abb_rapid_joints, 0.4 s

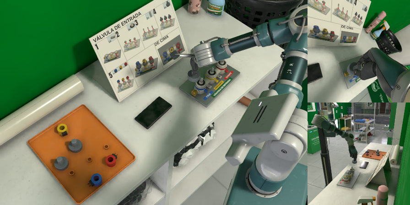R joints 11 114 -37 120 57 -61 108, 372 -513 1071, 0 1 -100, 38 -93 -1, 6, tips 15 32 124, 15 60 125, 7 45 62, -11 43 56, -22 42 51. Torso joints 811. Base. Camera 147 392 2127, 23 -54 -81, -91 -41 1
MoveAbsJ [10.9,113.8,-37.2,120.2,57.3,-61.4,107.7], vmax, fine, tool0;
g_MoveTo 6.2;
Set_thumb [15.4,31.6,124.3];
Set_index [15.5,60.4,125.3];
Set_middle [6.6,45.0,62.3];
Set_ring [-10.5,42.8,55.9];
Set_little [-21.8,41.6,51.0];
Set_torso [811.0];
Set_base [0.0,0.0,0.0];

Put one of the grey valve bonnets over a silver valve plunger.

MoveAbsJ [13.4,116.4,-46.8,118.5,55.8,-55.9,111.2], vmax, fine, tool0;
g_MoveTo 0.0;
Set_thumb [16.4,37.6,122.3];
Set_index [16.5,55.4,123.3];
Set_middle [6.6,45.0,64.3];
Set_ring [-10.5,42.8,56.9];
Set_little [-21.8,41.6,52.0];
